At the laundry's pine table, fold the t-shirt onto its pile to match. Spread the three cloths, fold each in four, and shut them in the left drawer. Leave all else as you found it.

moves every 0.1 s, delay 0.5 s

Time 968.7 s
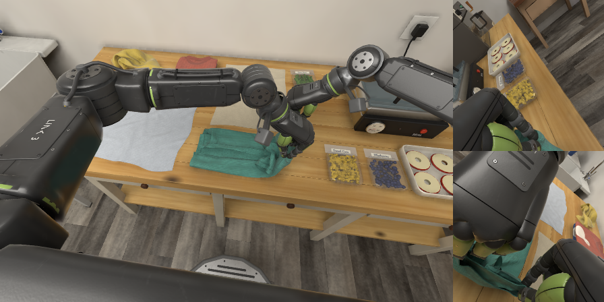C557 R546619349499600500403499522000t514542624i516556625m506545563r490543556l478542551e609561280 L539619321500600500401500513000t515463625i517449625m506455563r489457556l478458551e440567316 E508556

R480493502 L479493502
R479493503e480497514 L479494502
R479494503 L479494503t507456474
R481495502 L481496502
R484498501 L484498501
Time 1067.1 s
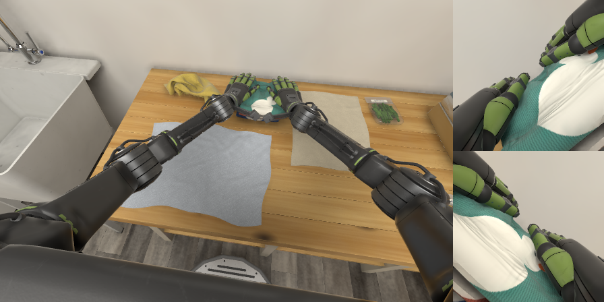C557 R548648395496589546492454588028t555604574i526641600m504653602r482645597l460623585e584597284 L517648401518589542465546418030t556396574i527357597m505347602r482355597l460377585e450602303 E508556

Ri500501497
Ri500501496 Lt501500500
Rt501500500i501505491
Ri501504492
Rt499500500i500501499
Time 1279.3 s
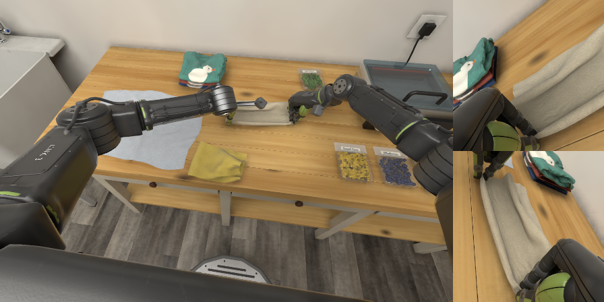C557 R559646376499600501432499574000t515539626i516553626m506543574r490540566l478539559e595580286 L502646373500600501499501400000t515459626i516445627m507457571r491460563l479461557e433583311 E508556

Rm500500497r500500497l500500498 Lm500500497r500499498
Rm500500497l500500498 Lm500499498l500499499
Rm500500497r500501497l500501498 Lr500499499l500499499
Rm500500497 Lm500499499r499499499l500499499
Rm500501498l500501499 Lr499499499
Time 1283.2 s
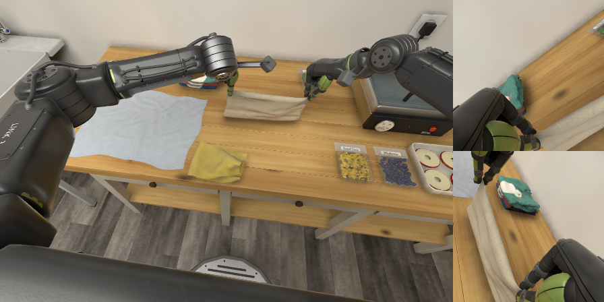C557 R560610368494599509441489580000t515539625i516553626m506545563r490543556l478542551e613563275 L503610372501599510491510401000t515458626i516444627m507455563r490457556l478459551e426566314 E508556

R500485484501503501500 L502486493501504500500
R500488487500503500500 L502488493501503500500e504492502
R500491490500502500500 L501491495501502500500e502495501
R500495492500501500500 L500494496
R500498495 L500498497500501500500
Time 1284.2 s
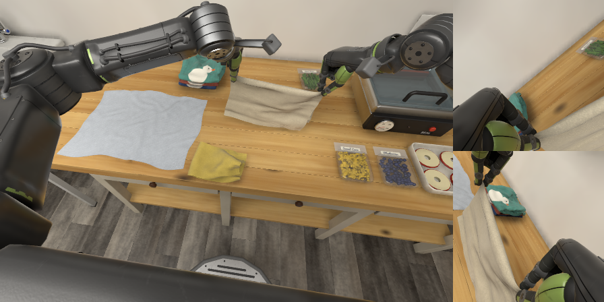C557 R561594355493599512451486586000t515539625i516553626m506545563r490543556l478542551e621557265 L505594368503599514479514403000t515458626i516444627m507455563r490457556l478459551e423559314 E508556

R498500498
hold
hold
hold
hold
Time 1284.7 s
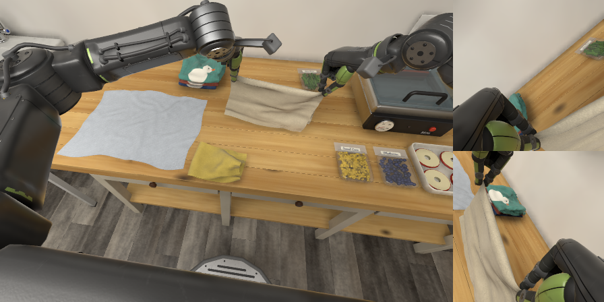C557 R561594355493599512451487586000t515539625i516553626m506545563r490543556l478542551e621556265 L505594368503599514478514403000t515458626i516444627m507455563r490457556l478459551e423559314 E508556

hold
hold
hold
hold
hold
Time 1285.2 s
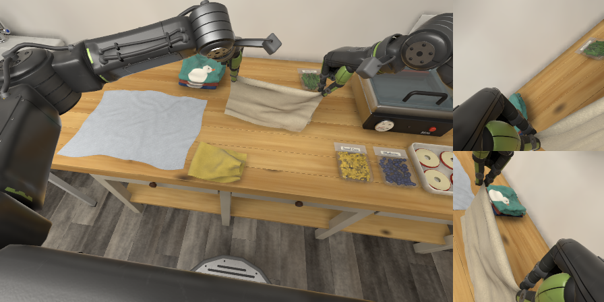C557 R561594355493599512451487586000t515539625i516553626m506545563r490543556l478542551e621556265 L505594368503599514478514403000t515458626i516444627m507455563r490457556l478459551e423559314 E508556

R499500500501499500500 L499499496500499500500
R499499501501497499500 L499499492
R499499502501494499500 L498499487500499501500
R499498503501492499500e492500512 L497499483500498501500
R499498504500491498500 L498498480500497501500
R498497505501490498500 L499498479500497501500
R497498505501489498500 L499499478500497501500
R497498506501489498500 L499498478500497501500
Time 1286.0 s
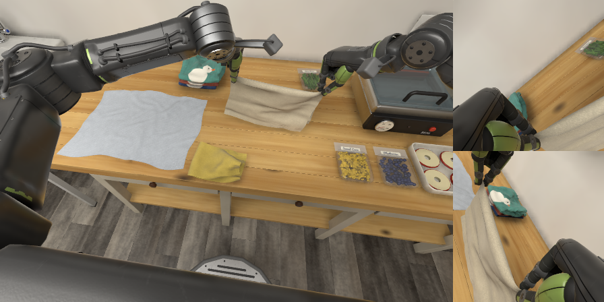C557 R561594356493599512447486584000t515539625i516553626m506545563r490543556l478542551e621557266 L505594365502599514479514403000t515458626i516444627m507455563r490457556l478459551e423559314 E508556

R496498506501489498500 L500498479500497501500
R496498505501489498500 L500498481500497501500
R495498505501489498500 L501498481500497502500
R495498506501489498500 L501498482500497502500e509497503
R495498506500489498500e482502520 L501498483500497501500e509498502
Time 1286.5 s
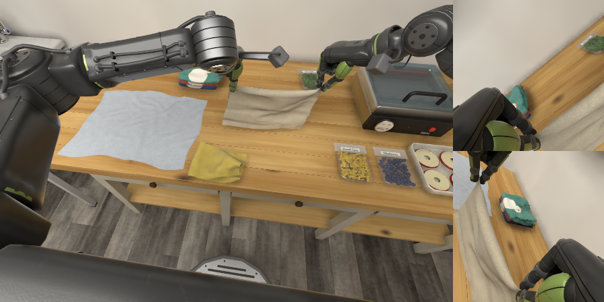C557 R561593359494599512434487574000t515539625i516553626m506545563r490543556l478542551e619557269 L504593356500599514484514402000t515458626i516444627m507455563r490457556l478459551e423559314 E508556

R495497505501489499500e482498521 L501499484500496501500e509500502
R494496505502489499500e482499519 L502498484500497501500e510499502
R494499505502489498500 L502499484499497501500e511500502
R493498505502489498500 L503497485500498501500e510496502
R492498505503489498500 L504498486500498501500e510494502
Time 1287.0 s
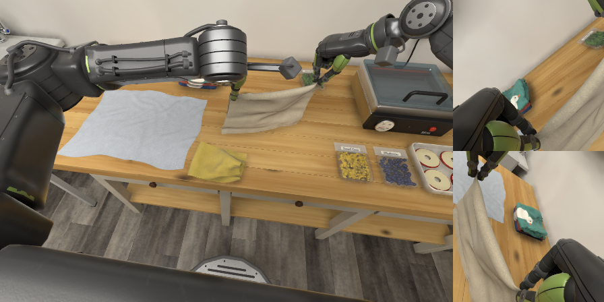C557 R559592363495599513419489558000t515539625i516553626m506545563r490543556l478542551e614557275 L504591347497599515489514402000t515458626i516444627m507455563r490457556l478459551e426557315 E508556

R491498505503489498500 L504498486500497501500e509491503
R490498506503489498500 L504498486499497501500e509492502
R489498505502490499500 L504499487499498501500e510494502
R488494506503490499500 L506496488500498501500e511491501
R488500505502489498500 L506499487500498501500e512491501
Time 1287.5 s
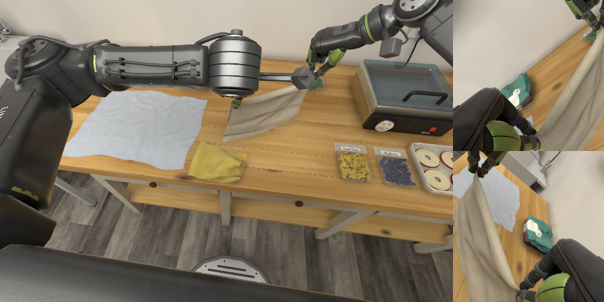C557 R556591367495599515409490540000t515539625i516552626m506545563r490543556l478542551e608557281 L506591339494599515494514401000t515458626i516444627m507455563r490457556l478459551e430556316 E508556

R487498505503489498500 L506498488500497501500e511491501
R488497504503491498500 L505498490e510491500
R490498502502492499500 L505499492500498500500e508493500
R492499501501494499500 L504499494e504495500
R494499500501496499500 L502499496e503494499
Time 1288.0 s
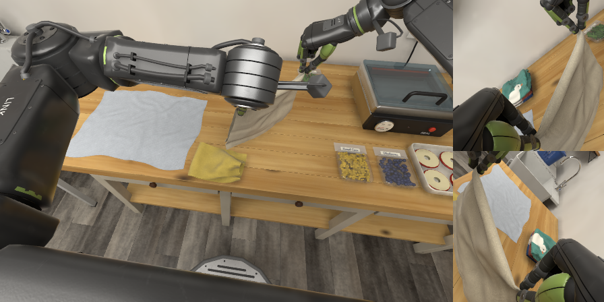C557 R551591372495598518403491521000t515539625i516552626m506545563r490543556l478542551e600556287 L509590333492599514499514401000t515458626i516444627m507455563r490457556l478459551e436551317 E508556

L501500497
hold
hold
hold
hold
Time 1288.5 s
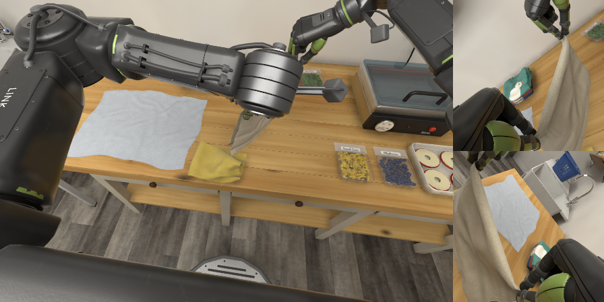C557 R546589375494598521400493505000t515539625i516552626m506545563r490543556l478542551e592554293 L511589329491599514502514401000t515458626i516444627m507455563r490457556l478459551e442546317 E508556

hold
hold
R500500497
hold
hold
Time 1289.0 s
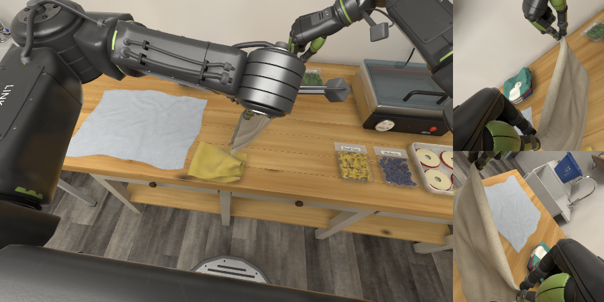C557 R545589375494598521400493504000t515539625i516552626m506545563r490543556l478542551e591554294 L512589329491599514502514401000t515458626i516444627m507455563r490457556l478459551e442544317 E508556

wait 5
R500500497500501501500 L499497500501501500500e495497500
R501501496500503501500 L498494503501503499500e492491498
R502502496500506501500 L497490508502505498500e485486497
R503504495500508501500 L495488511503507498500e481488496
R503504494500509502500 L495483514505509497500
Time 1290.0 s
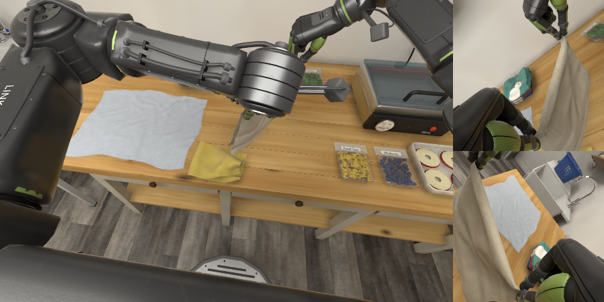C557 R546589375494598521400493504000t515539625i516552626m506545563r490543556l478542551e591554294 L511589329491599514502514401000t515458626i516444627m507455563r490457556l478459551e442544317 E508556

R503506493499510502500 L495483515505510497500
R502505494500510502500 L495482516505510496500
R501505493500510502500 L496482516505510496500
R500505492499510502500 L497481515505510496500e478508496
R500504492499510503500 L498481514506510496500
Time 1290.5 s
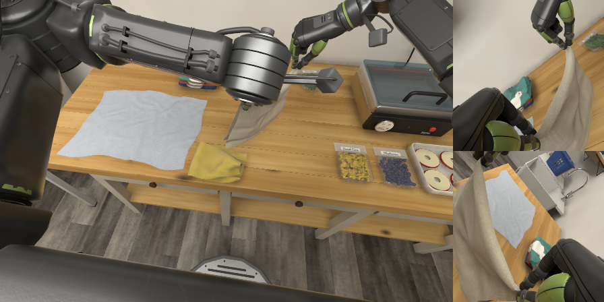C557 R547590375494598521401491513000t515539625i516552626m506545563r490543556l478542551e594556292 L510584334494598518494518402000t515458626i516444627m507455563r490457556l478459551e437539316 E508556

R500505492500511503500 L499482512506510497500
R499505492500512503500 L500483512505509497500
R497505490500512503500 L502483511505508497500
R497505489500512504500 L502483511506508497500
R496505488500512504500 L502482510506508497500
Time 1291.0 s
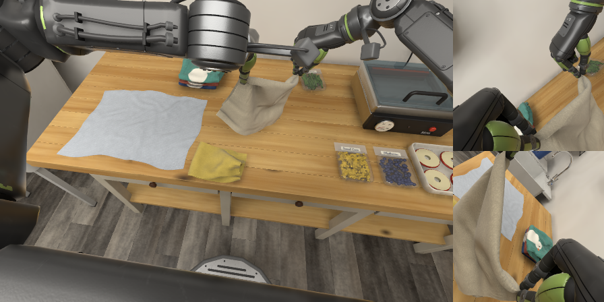C557 R548593372494598521406487532000t515539625i516552626m506545563r490543556l478542551e602559286 L509574344505596527477527407000t515458626i516444627m507455563r490457556l478459551e424537313 E508556

R495505487500512504500e506500494 L501482510506508497500
R494505485500513504500 L501482510506507497500
R494504485501512504500 L501483510506507497500
R493505486500511504500 L501485508505507497500
R494504487500509504500 L500488506504506497500
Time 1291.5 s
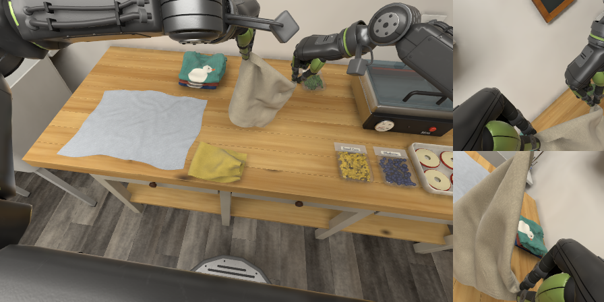C557 R547596368492597522416482551000t514539625i516552626m506545563r490543556l478542551e609561280 L510565351515593535464538415000t515458626i516444627m507455563r490457556l478459551e417538311 E508556

R494503490500507503500 L500491504503504498500
R496502493500505502500 L500494502502502499500
R498501495 L500496500
hold
hold
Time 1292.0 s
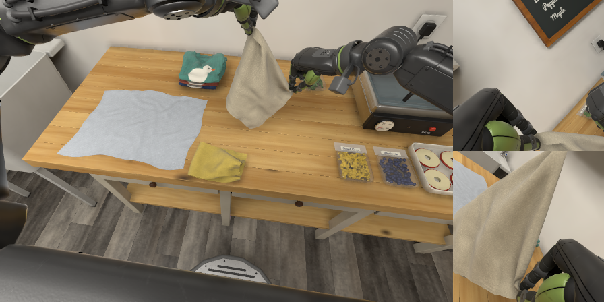C557 R544599361490596524430476568000t514539625i516552626m506545563r490543556l478542551e615560274 L512556357524588541455547424000t515458626i516444627m507455563r490457556l478459551e412539309 E508556

hold
hold
R499501498
hold
hold
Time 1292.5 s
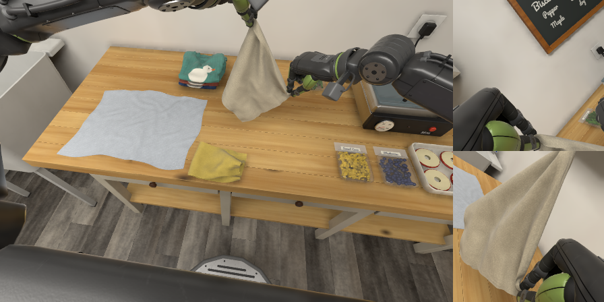C557 R543599359489596525435474571000t514539625i516552626m506545563r490543556l478542551e616560272 L512554359526587542454550427000t515458626i516444627m507455563r490457556l478459551e411539308 E508556

hold
Rt502517493i503483493m500500501r500500501l500500501
Rt502503497i501498498m500499505r500499502l500500503
Rt500486499i498516500m500499509r500499505l501498507
Rt500481500i497522500m500501507r500498505l500498504
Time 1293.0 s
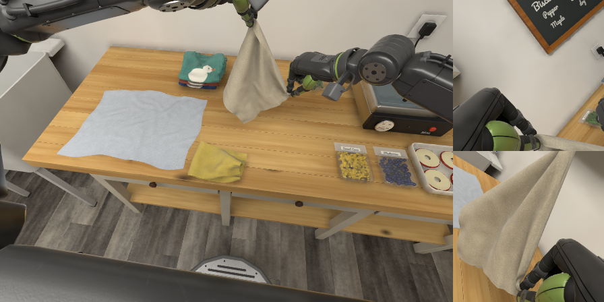C557 R543599359489596525435474571000t514539625i516552626m506545563r490543556l478542551e616561272 L512554358526587542454550427000t515458626i516444627m507455563r490457556l478459551e411539308 E508556

Rt500481501i498521500m500500503l500499502
R499500498t500491500i499510499m500500502r500500502l500500502
Rr500500502
Rm500499503r500500502
Ri500499500r500500502l501500501
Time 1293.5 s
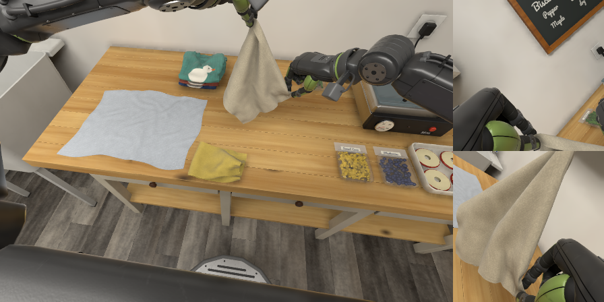C557 R543599359489596525435474571004t515533624i517560626m506544570r490542560l478540555e616561272 L512554358526587542454550427000t515458626i516444627m507455563r490457556l478459551e411539308 E508556

Rm500500501r500500502
hold
Rr500499501l500499501
Rr500499501
hold
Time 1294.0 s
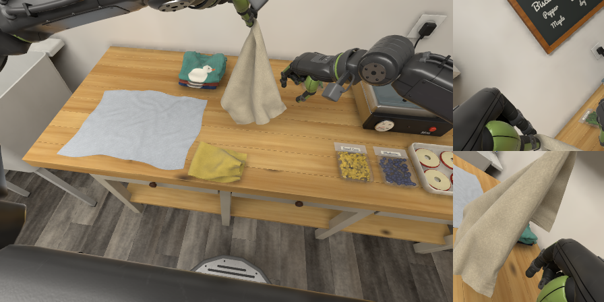C557 R543599359489596525435474571025t515519624i515575625m506543574r490541564l478540558e616561272 L512554358526587542454550427000t515458626i516444627m507455563r490457556l478459551e411539308 E508556

hold
R502499496 L500499498501501500500
R506497493501499501500 L499497498e502500501
R511496490501498503500 L498495498501501499500e500500500
R515496487501497505500 L498492498502501499500
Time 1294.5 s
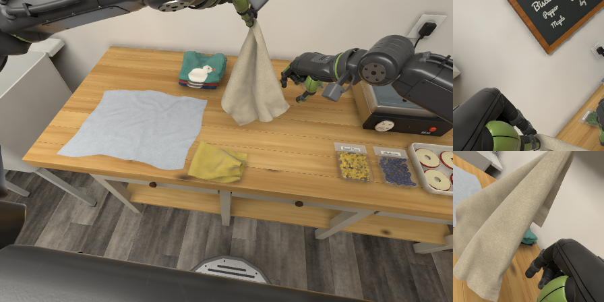C557 R543599359489596525435474571025t515519624i515574625m506544574r490540566l478539559e616561272 L512554358526587542454550427000t515458626i516444627m507455563r490457556l478459551e411539308 E508556

R517497484501497506500 L498490498502502499500
R517496482501497507500 L498487498502502498500
R514498481502496507500 L497487499502501498500
R511500481503496507500 L497486499502501498500
R508502479504496507500 L497485499503502498500
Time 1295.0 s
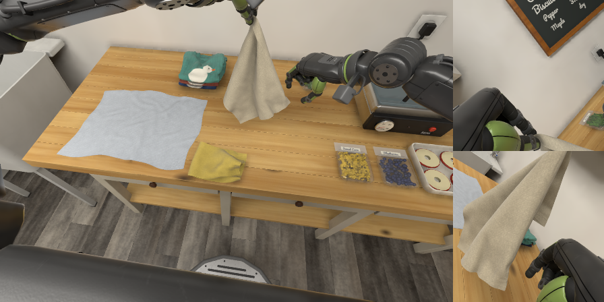C557 R546598357485596525434471570025t515519624i515574625m506544574r490540566l478539559e618561269 L511552359528586543453551428000t515458626i516444627m507455563r490457556l478459551e410538308 E508556

R506504477505496507500 L497484498503502498500
R504506476506497507500 L497483498503502498500
R502508475506497507500 L497483498503502498500e500496499
R501509477506497506500 L497484499503502498500
R500508480505498505500 L497486499502502498500
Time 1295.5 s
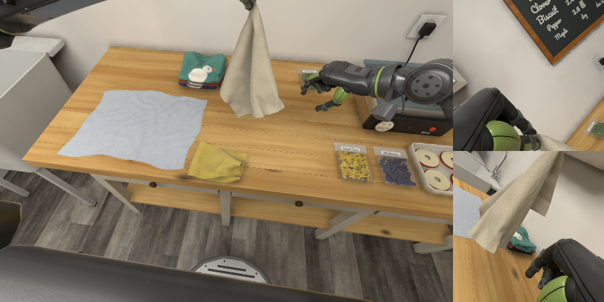C557 R554597348472592528434460564025t515519624i515574625m506544574r490540566l478539559e626563256 L511545359531583545453555431000t515458626i516444627m507455563r490457556l478459551e408537307 E508556

R498507485503499503500 L498490498
R497505490502499502500 L499493498501501499500
R498502494 L499496499
hold
L499500498
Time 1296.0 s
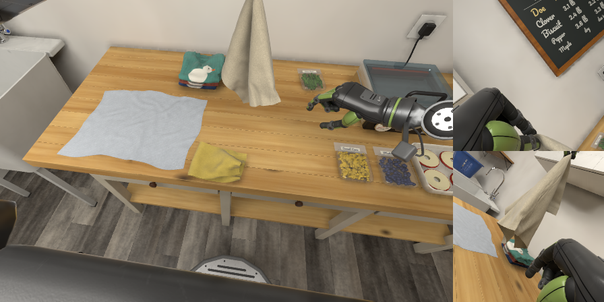C557 R556600337459584536437446556025t515519624i515574625m506544574r490540566l478539559e630567242 L510537359536580548452560436000t515458626i516444627m507455563r490457556l478459551e406535305 E508556

R499500499
hold
hold
hold
hold
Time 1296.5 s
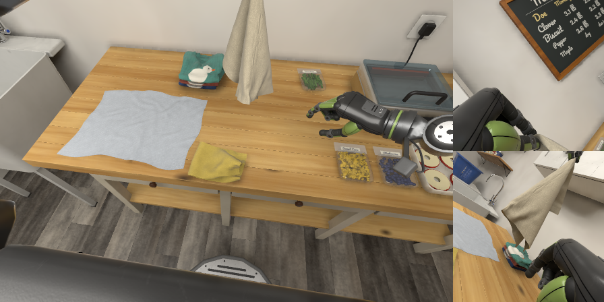C557 R555602333457582537438443554025t515519624i515574625m506544574r490540566l478539559e631569237 L509534359537579549452561437000t515458626i516444627m507455563r490457556l478459551e406534305 E508556

hold
hold
hold
hold
hold
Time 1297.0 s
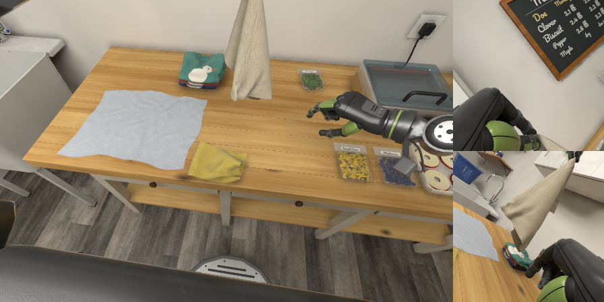C557 R555602333457582537438443554025t515519624i515574625m506544574r490540566l478539559e631569238 L509534359537579549452561437000t515458626i516444627m507455563r490457556l478459551e406534305 E508556

hold
hold
hold
hold
hold
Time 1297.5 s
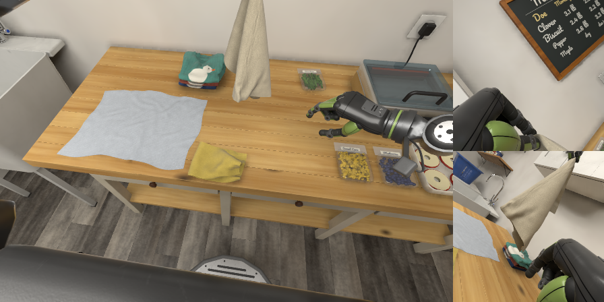C557 R555602333457582537438443554025t515519624i515574625m506544574r490540566l478539559e631569238 L509534359537579549452561437000t515458626i516444627m507455563r490457556l478459551e406534305 E508556

hold
hold
hold
hold
hold
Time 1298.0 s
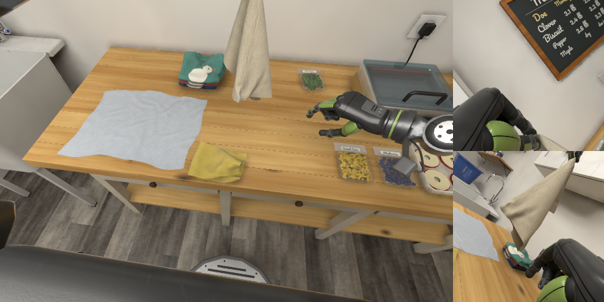C557 R555602333457582537438443554025t515519624i515574625m506544574r490540566l478539559e631569238 L509534359537579549452561437000t515458626i516444627m507455563r490457556l478459551e406534305 E508556

hold
hold
hold
hold
hold
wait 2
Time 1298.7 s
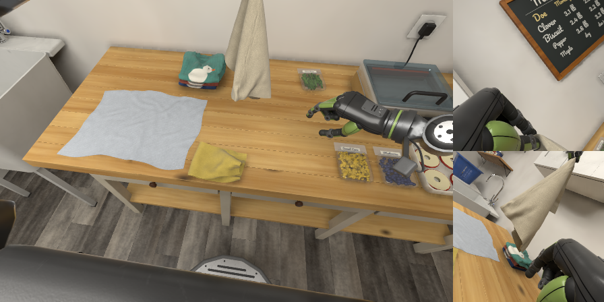C557 R555602333457582537438443554025t515519624i515574625m506544574r490540566l478539559e631569238 L509534359537579549452561437000t515458626i516444627m507455563r490457556l478459551e406534305 E508556

hold
hold
hold
hold
hold
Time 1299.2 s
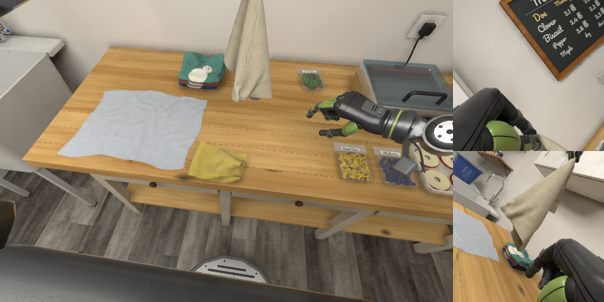C557 R555602333457582537438443554025t515519624i515574625m506544574r490540566l478539559e631569238 L509534359537579549452561437000t515458626i516444627m507455563r490457556l478459551e406534305 E508556

R498500499499500501500 L499500498500502500500
R497500499498500503500 L499500497500504500500
R497500499495500504500 L498501496500508501500
R497500499493501505500 L497501495500511501500
R496500499492501507500 L497501495501513501500
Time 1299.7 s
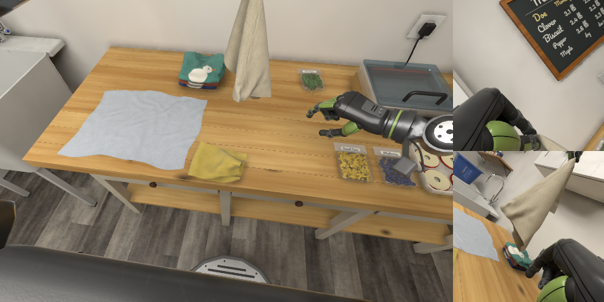C557 R555602333457582537438443554025t515519624i515574625m506544574r490540566l478539559e631569238 L509534359537579549452561437000t515458626i516444627m507455563r490457556l478459551e406534305 E508556

R496501499491501508500e496505513 L497501494501514501500
R496501499490501508500 L497501494500515501500
R496500499491501508500 L497501494500515501500
R496501499491501508500 L498501495500515501500
R496502499490502508500 L498502495500515501500
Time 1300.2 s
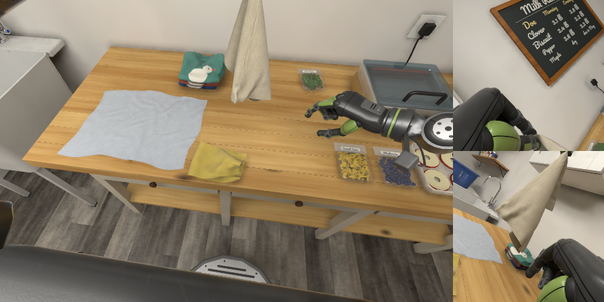C557 R554602333451582531442443559025t515519624i515574625m506544574r490540566l478539559e630570239 L509534358542580543443561444000t515458626i516444627m507455563r490457556l478459551e403535303 E508556

R496501499490502508500 L498502494500515501500
R496501499490501508500 L498502494500515502500e510512509
R496501499491501508500 L498501494500515502500
R496502499491501508500 L498501493500515501500
R496502499490501508500 L498502493500515501500
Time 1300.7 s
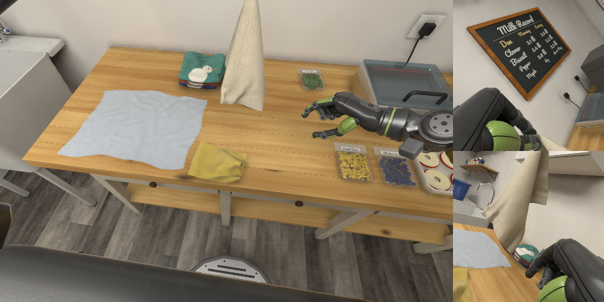C557 R552602333440578518452447570025t515519624i515574625m506544574r490540566l478539559e630571241 L508535355551581531429559462000t515458626i516444627m507455563r490457556l478459551e400538302 E508556

R496502499490501508500 L498502494500515501500
R496502499490502508500 L499501494501516501500
R496502499491502508500 L498501494501516501500
R496501498491501508500 L498501494500515502500
R496501498491501508500 L499502494500515502500
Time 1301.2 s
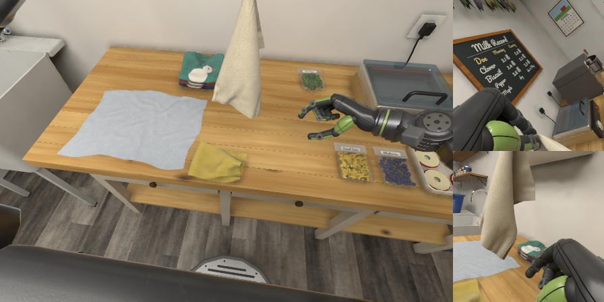C557 R549603333429570505461454580025t515519624i515574625m506544574r490540566l478539559e628573243 L508536353555582515420557483000t515458626i516444627m507455563r490457556l478459551e403544305 E508556

R496502499490501508500e492515509 L499502494500515501500
R496502499490501508500e491518509 L499502495500515501500
R496502498490501508500e492515509 L498501495500515502500e526494510
R496502499491501507500e492513508 L498501494500515502500
R495502498491501508500e491515508 L499501493500514501500
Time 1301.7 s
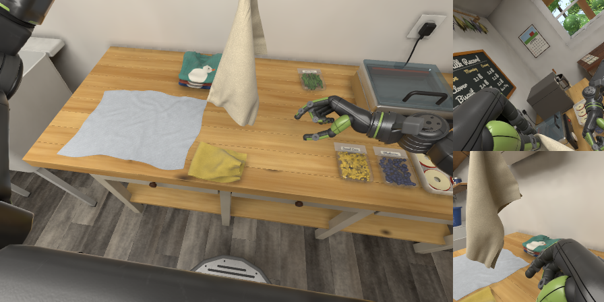C557 R547603332419558495469464588025t515519624i515574625m506544574r490540566l478539559e627576245 L507537350555583500417555506000t515458626i516444627m507455563r490457556l478459551e410548309 E508556

R495502498490501508500e491516507 L499502493500514501500
R496503499490502508500e491515507 L499502494500515502500
R496502499491502508500e491514507 L499501493500515502500
R496502498491501508500e490514507 L499502493500515502500
R495502498490501508500e490515507 L499503492500515501500
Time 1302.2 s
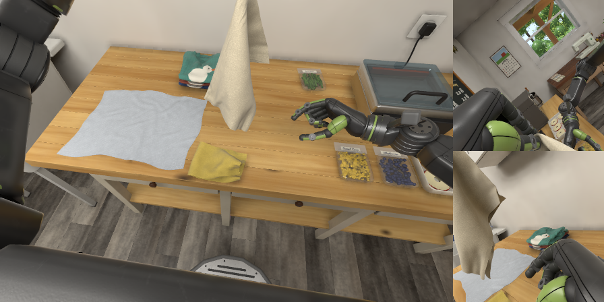C557 R545604332411544488475477594025t515519624i515574625m506544574r490540566l478539559e625581245 L506538347551585484421553529000t516458626i516444627m507455563r490457556l478459551e420547313 E508556

R495502498491501507500e490514507 L499502492501514501500
R496502498493501505500e491512506 L499503493501511501500
R497501498495501504500e492510506 L499501493500508501500
R498501498497501503500 L499502494500505501500
L498501495500503501500
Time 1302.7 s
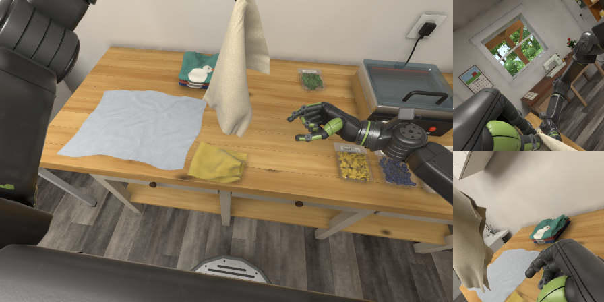C557 R542605332405527483480491598025t515519624i515574625m506544574r490540566l478539559e622587245 L506538344542586471430551550000t516458626i516444627m507455563r490457556l478459551e431544316 E508556

R499499499
hold
hold
hold
hold
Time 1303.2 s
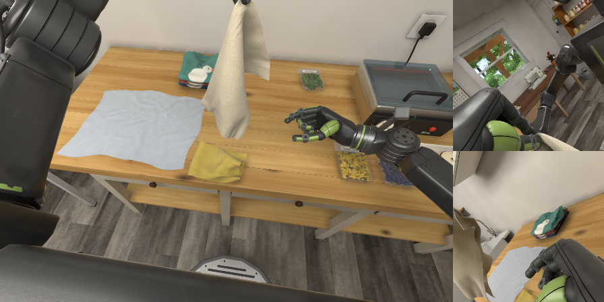C557 R541605332403517483482500598025t515519624i515574625m506544574r490540566l478539559e620592244 L506539342535587465439550561000t516458626i516444627m507455563r490457556l478459551e441540316 E508556

hold
L498502496
hold
hold
hold
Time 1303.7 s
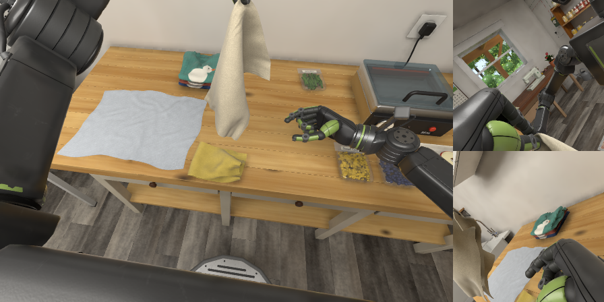C557 R541605332403517483482500598025t515519624i515574625m506544574r490540566l478539559e620592244 L506539342535587464439550561000t516458626i516444627m507455563r490457556l478459551e442540316 E508556

hold
hold
hold
hold
hold
